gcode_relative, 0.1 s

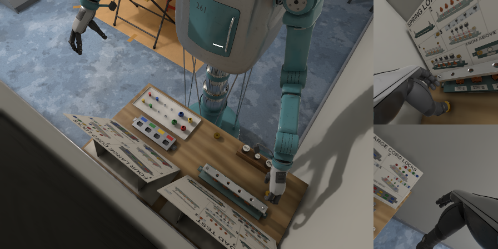R 397 -368 341, 0 0 -100, 99 -17 0, 96, tips 15 -12 123, 21 106 124, 4 106 125. L 390 484 97, 1 0 -100, -80 -60 -1, 44, tips 15 -17 124, 24 -76 126, 7 -76 126. Base. Camera 717 363 974, -36 -30 -88, -61 79 -1

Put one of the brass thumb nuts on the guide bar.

T2 G91 G1 X-3.5 Y6.2 Z-12.3 A0.0 B0.2 C2.1 S44.1
